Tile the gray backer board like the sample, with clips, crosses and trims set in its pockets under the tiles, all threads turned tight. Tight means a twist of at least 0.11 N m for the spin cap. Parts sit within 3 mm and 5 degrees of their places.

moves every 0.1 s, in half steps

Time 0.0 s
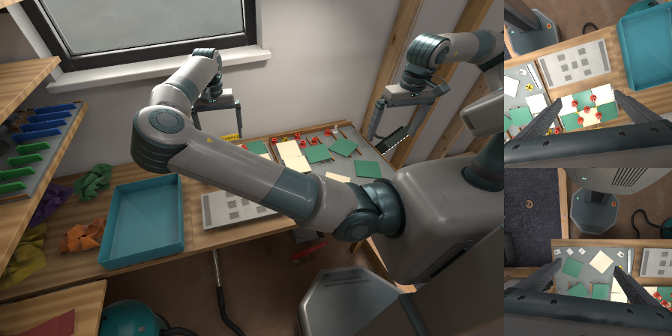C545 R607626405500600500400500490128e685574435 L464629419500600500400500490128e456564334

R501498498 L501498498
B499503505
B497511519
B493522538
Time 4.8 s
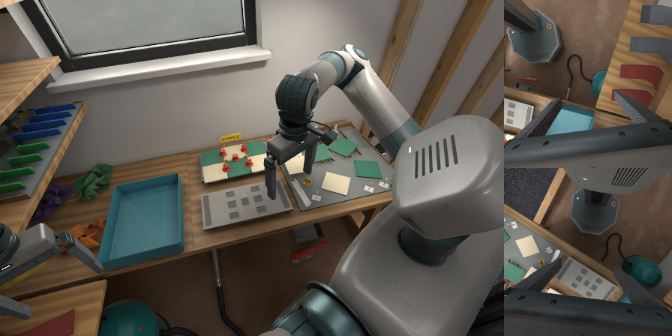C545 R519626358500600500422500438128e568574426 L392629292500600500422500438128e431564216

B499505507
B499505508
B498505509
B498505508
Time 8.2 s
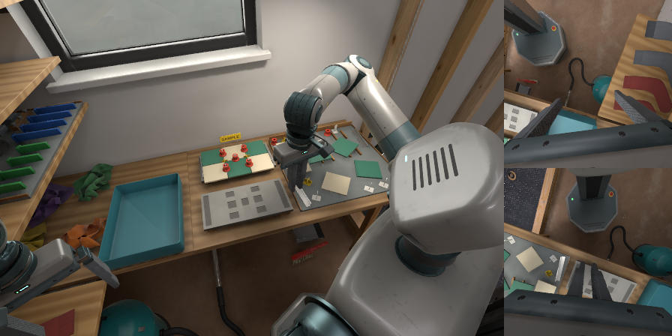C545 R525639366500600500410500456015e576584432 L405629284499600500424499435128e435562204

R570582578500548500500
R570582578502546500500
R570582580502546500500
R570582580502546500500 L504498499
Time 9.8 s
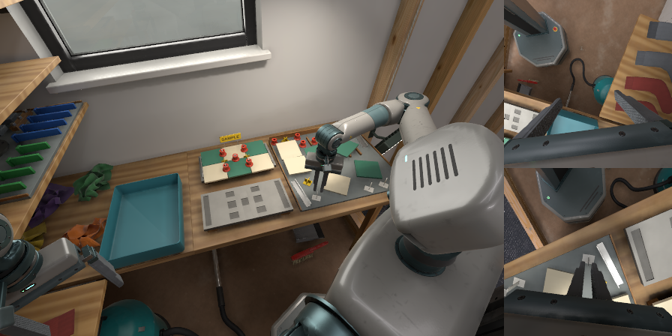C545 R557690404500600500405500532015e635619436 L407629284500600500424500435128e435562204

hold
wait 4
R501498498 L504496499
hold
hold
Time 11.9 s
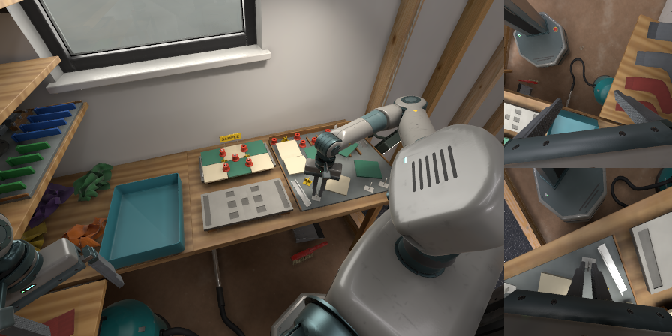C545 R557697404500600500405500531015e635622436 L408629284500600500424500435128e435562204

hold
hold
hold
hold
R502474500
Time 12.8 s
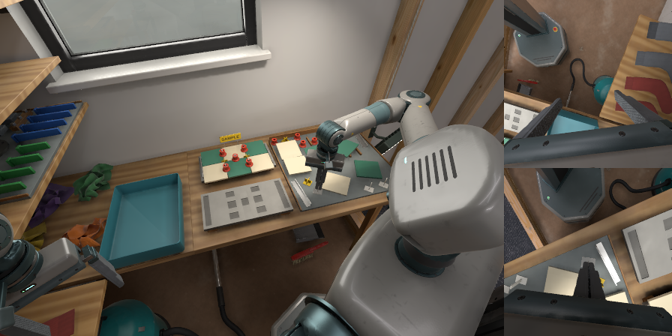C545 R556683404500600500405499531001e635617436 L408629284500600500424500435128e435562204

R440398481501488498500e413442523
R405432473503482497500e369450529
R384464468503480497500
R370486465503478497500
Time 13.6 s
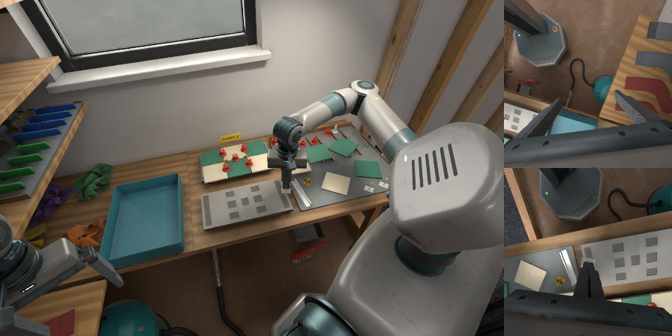C545 R520672394503600505400502509001e591607440 L407629284500600500424500435128e435562204

R364498464504476499500
R366498462504474499500
R366498464504474499500
R366496464506476499500
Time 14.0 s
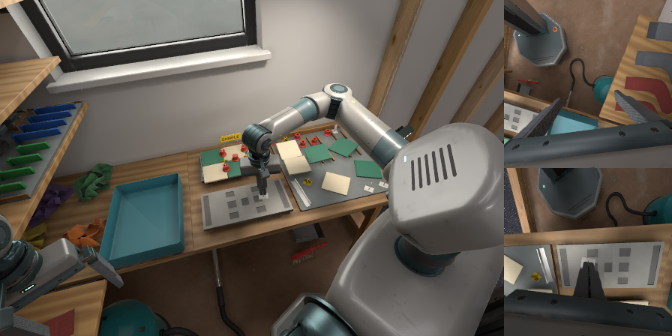C545 R497672388504600507400504495001e567606434 L407629284500600500424500435128e435562204

R367498466505476497500
R369504465505476497500
R375516466503476497500
R408546474502482500500
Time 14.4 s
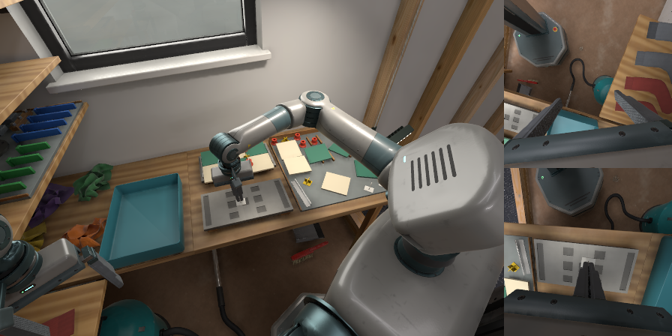C545 R476673382506599510402507482001e546606424 L407629284500600500424500435128e435562204

R443572485e450536469
R476580495e478540487
R494566499e491538496 Le497498505
R500540500
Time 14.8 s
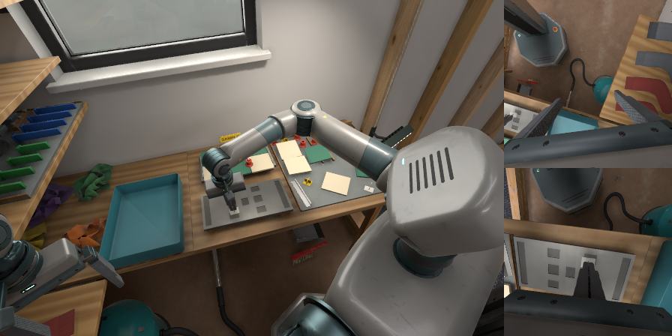C545 R471685381505599510402507479001e539612420 L408629284500600500424500435128e436562204

hold
hold
R502502500
hold
hold
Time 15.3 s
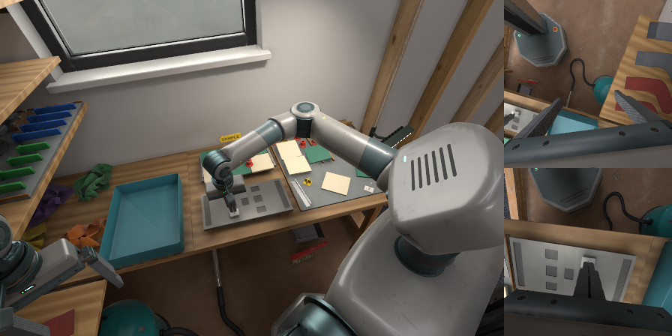C545 R471687381505599510402507479001e539614420 L407629284500600500424500435128e435562203

hold
hold
R504496501
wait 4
R502512500
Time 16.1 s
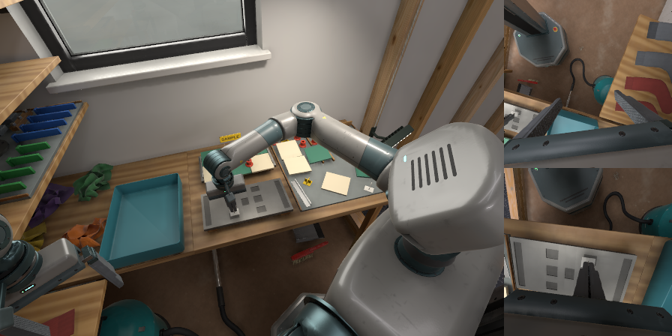C545 R471686381505599510402507479001e540614420 L407629284500600500424500435128e435562203

R500524500
R500526500
R500518502
R501508498
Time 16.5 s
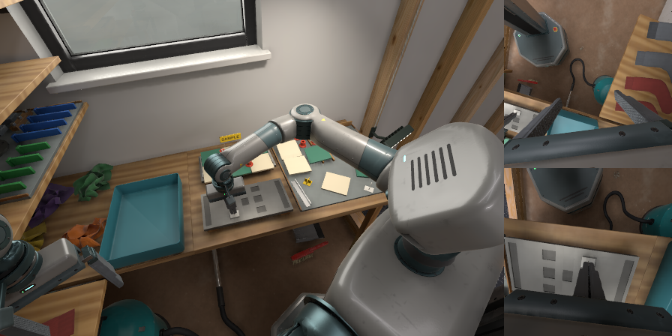C545 R471690382505599510402507479001e539616420 L407629284500600500424500435128e435562203

R501502496
R500500492
R498500492
R499500496495500503500
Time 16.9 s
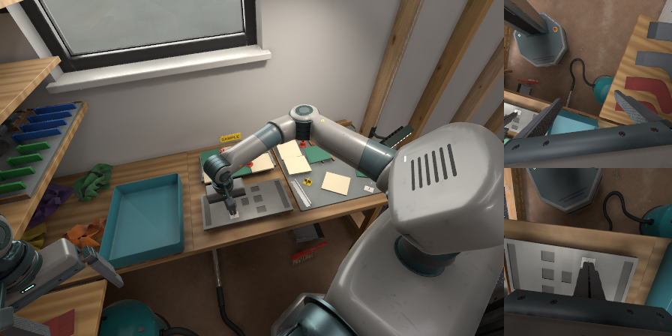C545 R470690381505599510402507479001e539616419 L407629284500600500424500435128e435562203

R502502500487500507500
R502502501481500508500
R502502501481500508500
R504502501
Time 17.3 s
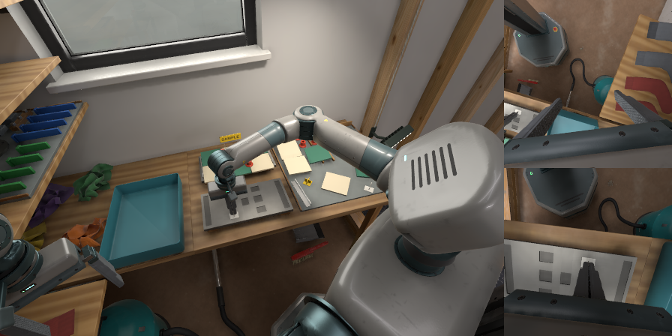C545 R470691381501600502402501479001e543619422 L408629284500600500424500435128e435562204

R504504501
R504502501499500502500
hold
hold
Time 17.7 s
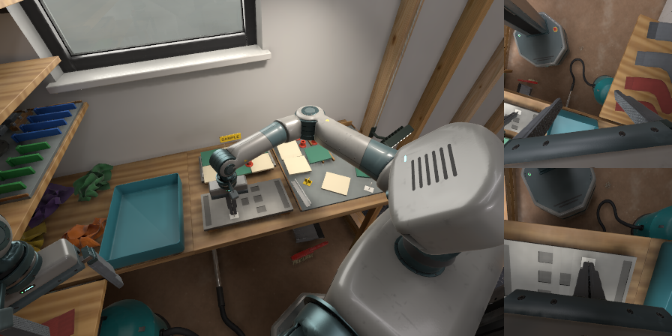C545 R470691381499600500402500479001e544620423 L407629284500600500424500435128e435562203

hold
R502502500500500500514
hold
hold
R502498501
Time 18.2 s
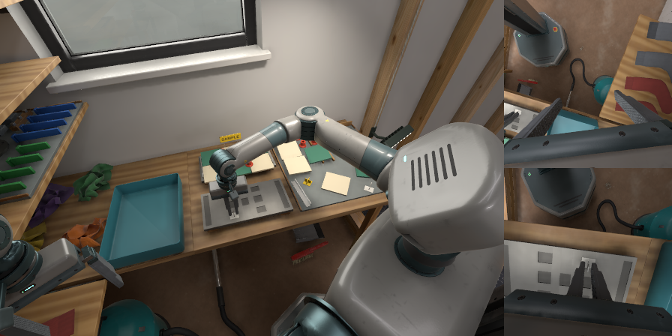C545 R470692381500600500402500479015e544620423 L407629284500600500424500435128e435562203

R504482501
R504456501
R511424502
R522396505500502500500
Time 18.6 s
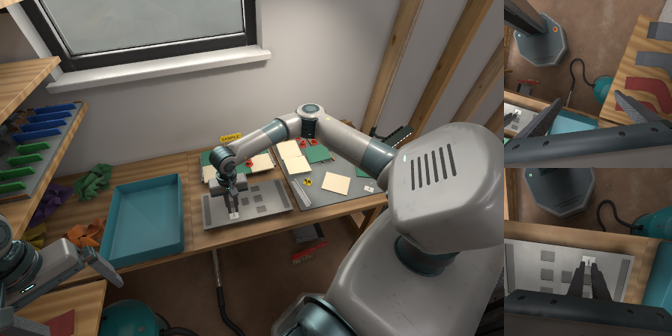C545 R471687382500600501402500479015e545617424 L407629284500600500424500435128e435562203

R549396515500506500500
R585424527500514498500
R616458539498518499500
R634486545498520499500
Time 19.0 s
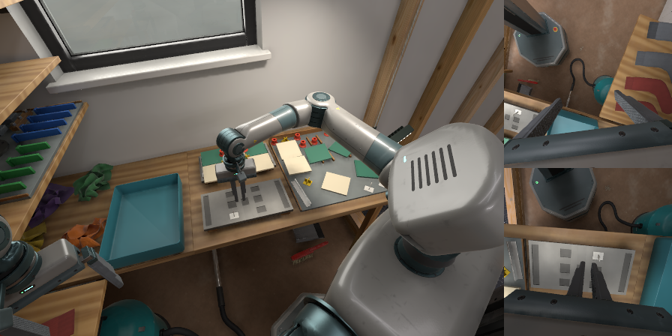C545 R481673385500600501401500484015e554609429 L407629284500600500424500435128e435562203

R639498548500522500500
R640504547500522500500e634500547
R640506545500522498500
R642506545500522498500
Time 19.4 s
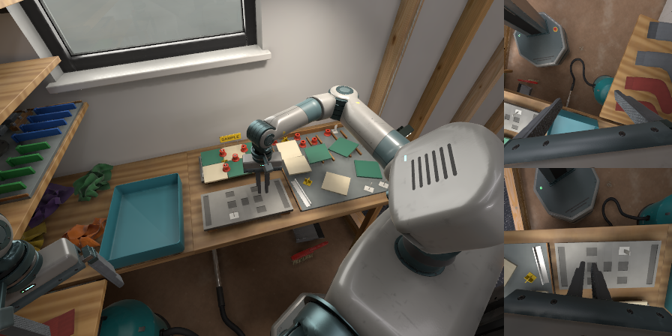C545 R503673393499600501400499496015e576609437 L407629284500600500424500435128e435562203

R642506545500522498500
R642506547500522498500
R640506547500520498500
R640506547500520498500
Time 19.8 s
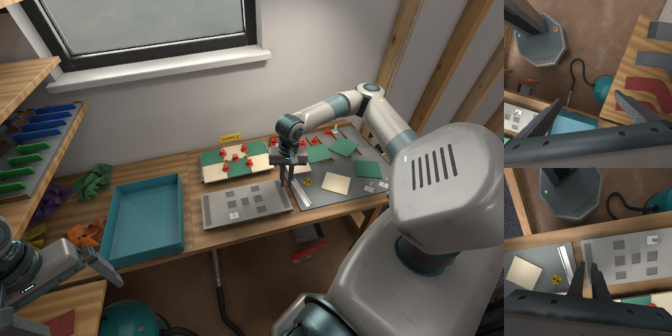C545 R525675400499600500400499508015e600611440 L408629284500600500424500435128e435562203

R640506547500520498500e662504489
R640506547500522500500
R640506547500522500500
R640506545500522500500
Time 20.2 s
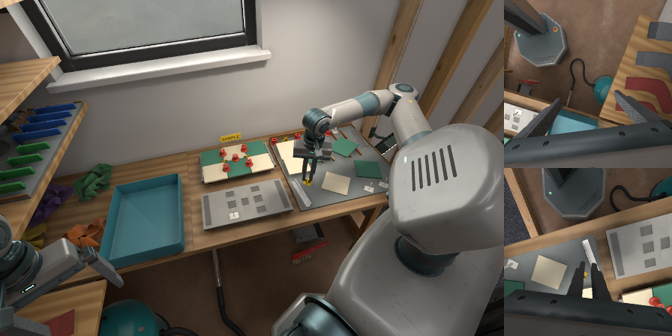C545 R548676408499600500402499520015e628612438 L408629284500600500424500435128e435562203

R642506543500522498500
R643506538500522498500
R643506532500522498500
R645506523500520498500
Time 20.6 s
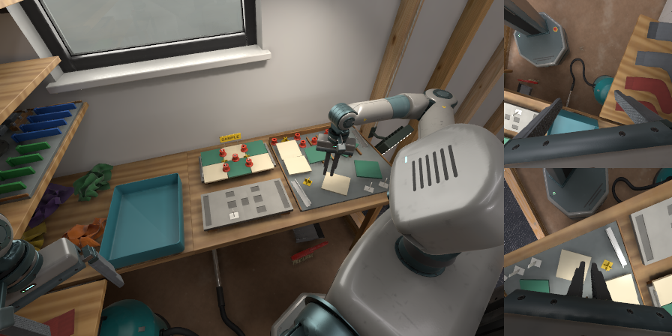C545 R570677415499600500405499532015e654615428 L408629284500600500424500435128e435562204

R647506513500520498500
R647504505500520498500
R647504496502522500500
R645504487502522500500
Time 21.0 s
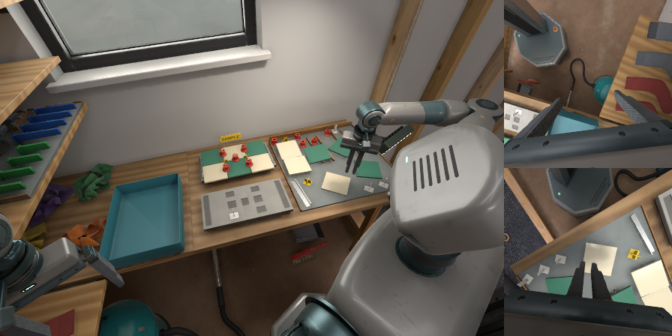C545 R591678417499600500409500541015e678616410 L408629284500600500424500435128e435562204

R633518481502520500500
R614542477500516498500e586506383 Le499496502
R582560481
R547562489500506498500
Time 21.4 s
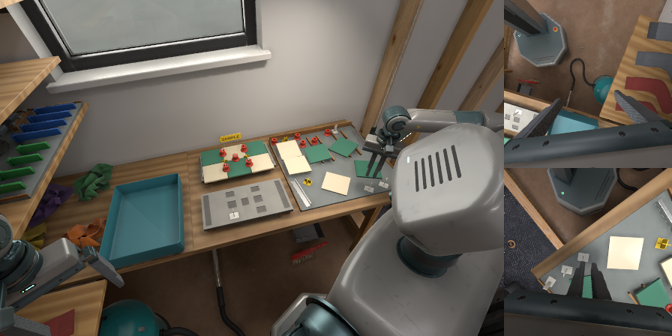C545 R613683414499600500414500551015e694616390 L408629284500600500424500435128e435562204

R521550495
hold
hold
hold
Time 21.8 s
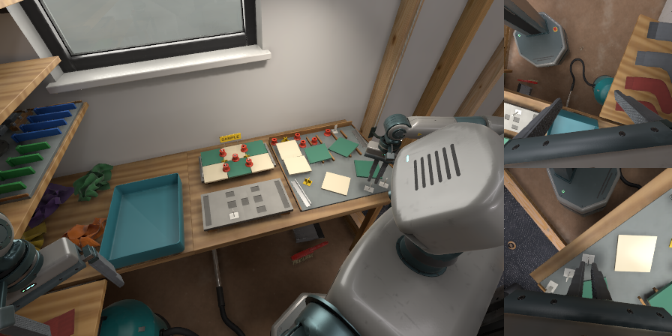C545 R615690413500600500415500552015e696616387 L408629284500600500424500435128e435562204

hold
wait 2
R500500498
R498500499
hold
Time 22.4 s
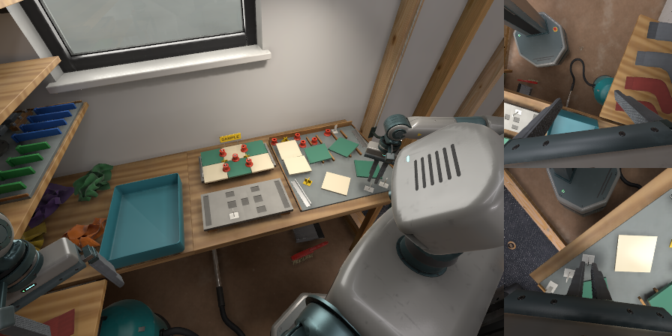C545 R615690413500600500415500552015e696616387 L408629284500600500424500435128e435562204

hold
hold
hold
R501516498
R501534496
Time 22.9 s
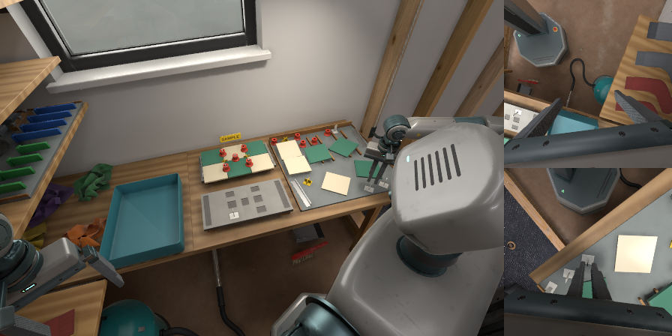C545 R615691413500600500415500552015e696616388 L408629284500600500424500435128e435562204

R501544496
R501540496
R501528498
hold
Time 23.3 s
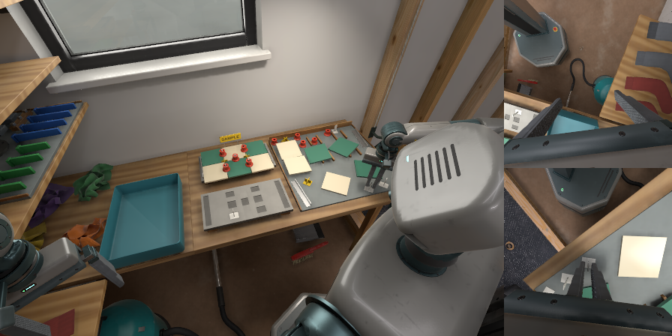C545 R615697413500600500415500552015e695616388 L408629284500600500424500435128e435562204

hold
R500498500500500500485
hold
hold
hold
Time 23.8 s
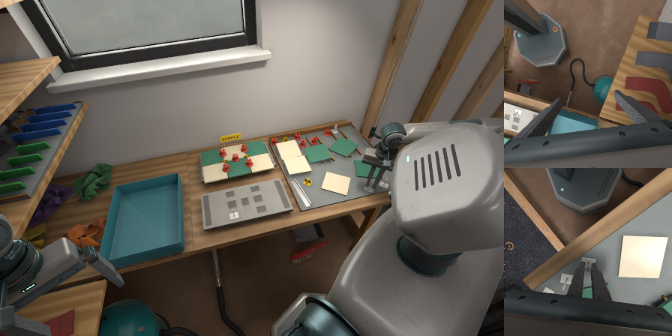C545 R615697413500600500415500552015e695616389 L408629284500600500424500435128e435562204

hold
hold
hold
hold
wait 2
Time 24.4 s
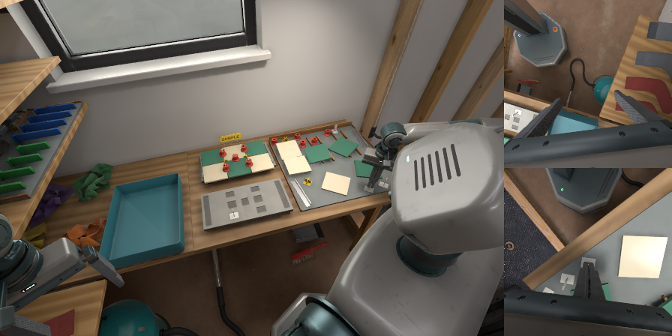C545 R615697413500600500415500552001e695616389 L408629284500600500424500435128e435562204

R501472498
R501442498
R500404498e506506490
R493382497500498500500e501508504
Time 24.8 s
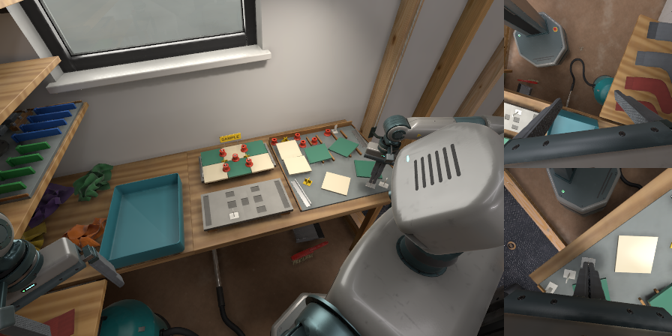C545 R615688413500600500415500552001e696616387 L408629284500600500424500435128e435562204

R465384498500494500500
R431400496502490500500
R394436496501484498500
R372466495501482498500
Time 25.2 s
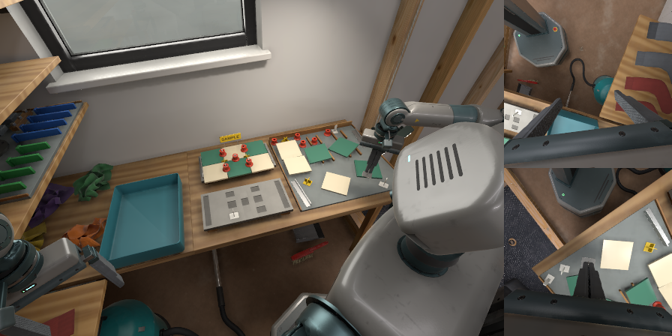C545 R607674413500600501412500548001e689616397 L408629284500600500424500435128e435561204

R361488494501480498500
R357496493502478500500
R357498493504478499500
R357498493504478499500
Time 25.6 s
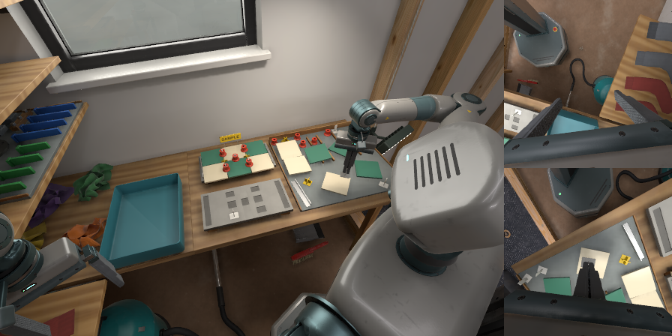C545 R581672412502600503407501536001e667614420 L408629284500600500424500435128e435561204

R355498493504480499500e332486597
R355498495502480500500
R355498495502480500500
R357496495502478500500
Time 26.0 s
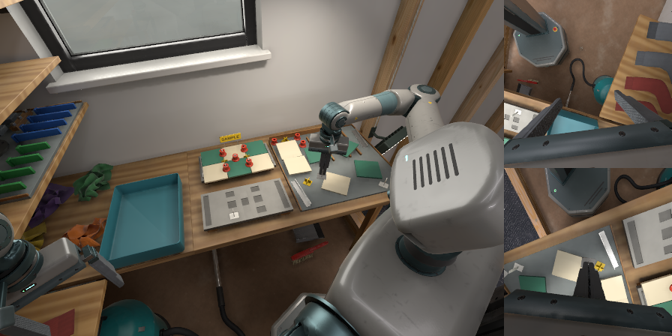C545 R560672412503600504404501527001e639612434 L408629284500600500424500435128e435562204

R357498493502478500500
R357498493502478500500
R357498495504480499500e340492519
R357496495504480499500e346488509
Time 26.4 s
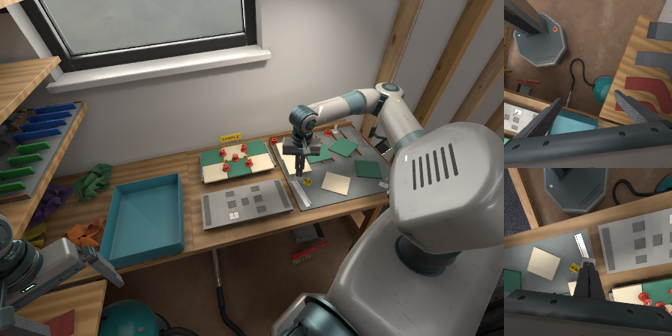C545 R534672411504600505401503514001e612611440 L408629284500600500424500435128e435562204

R357496495504480499500
R357496495502478500500
R357498495502478500500
R357498497502478500500
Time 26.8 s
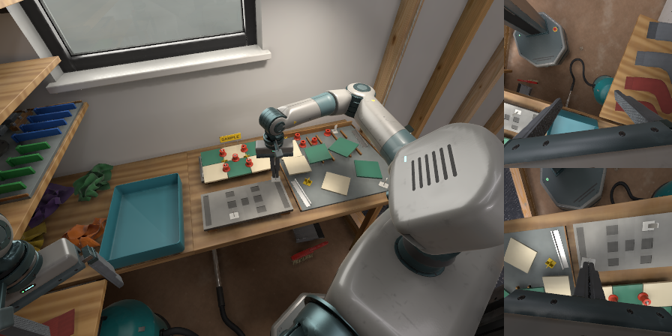C545 R511672410504600507400504502001e588610439 L407629284500600500424500435128e435562204

R357500497504480499500
R359498496504480499500
R359498494504478499500
R357498497504478499500
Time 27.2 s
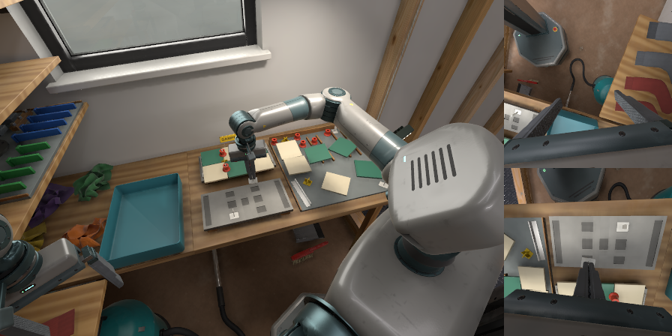C545 R487672409506599509401506490001e566609434 L407629284500600500424500435128e435562203

R357502497502478500500
R366514497502480500500
R399544497502486500500
R436574501502490501500
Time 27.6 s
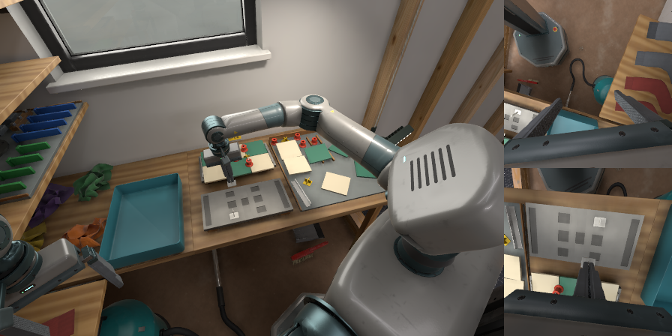C545 R467676408506599510402508481001e546610424 L407629284500600500424500435128e435562203

R472582503
R493570504
R500542502
hold
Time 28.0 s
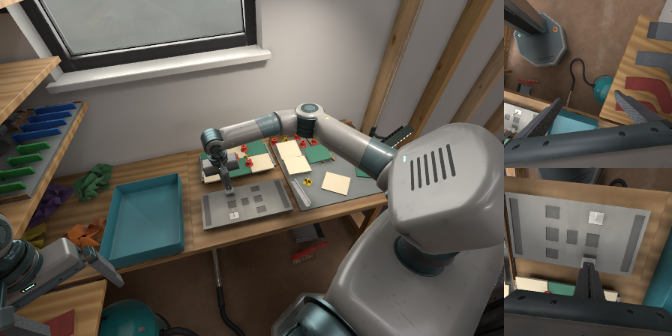C545 R464686409505599510403507479001e543617423 L408629284500600500424500435128e436562204

hold
hold
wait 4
R504498501
hold
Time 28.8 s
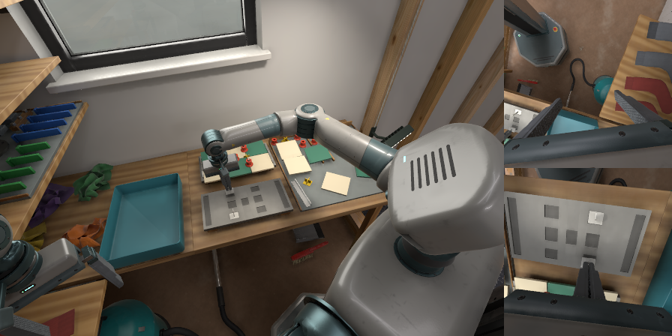C545 R464687409505599511403507479001e544617423 L407629284500600500424500435128e436562203

hold
R504510501
R504520501
R504522501
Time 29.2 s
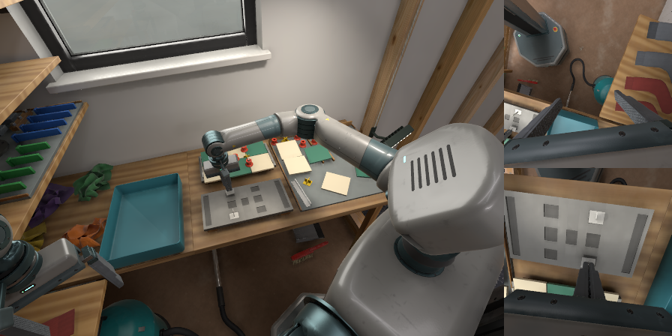C545 R465688409505599511403507479001e544618423 L407629284500600500424500435128e435562203

R504516501
R501508498
R501502494
R498500492
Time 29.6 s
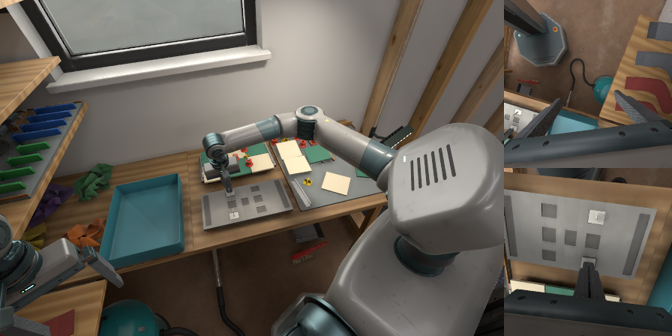C545 R465690408505599511403507479001e544620423 L407629284500600500424500435128e435562203

R498498492
R499500496492500502500
R502502500487500505500
R505502503483500508500
